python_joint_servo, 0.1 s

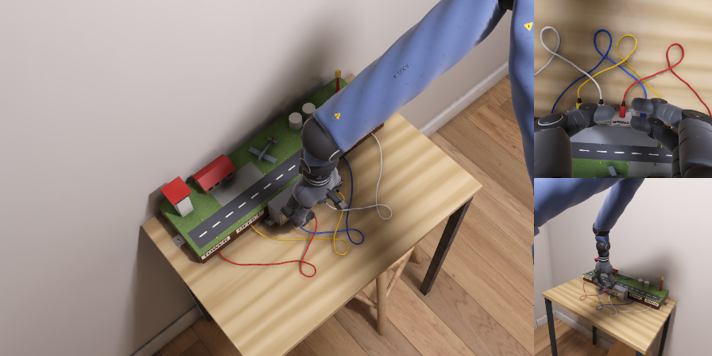R joints -7 124 -28 124 -43 5 84, 466 -679 73, 6 -8 -100, 79 62 0, 22, tips 0 -23 159, 15 21 160, -15 22 160. Torso joints 634. Base. Camera 482 -32 1384, 6 -49 -87, -100 3 -8
arm.servo_j([-0.119, 2.161, -0.487, 2.160, -0.742, 0.081, 1.460])
arm.gripper.move(0.022)
arm.move_thumb(0.000, -0.023, 0.159)
arm.move_index(0.015, 0.021, 0.160)
arm.move_middle(-0.015, 0.022, 0.160)
torso.move(0.634)
base.move(0.000, 0.000, 0.000)

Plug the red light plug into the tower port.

arm.servo_j([-0.051, 2.203, -0.523, 2.222, -0.749, 0.117, 1.493])
arm.gripper.move(0.061)
arm.move_thumb(0.000, -0.044, 0.171)
arm.move_index(0.015, 0.046, 0.175)
arm.move_middle(-0.015, 0.047, 0.175)
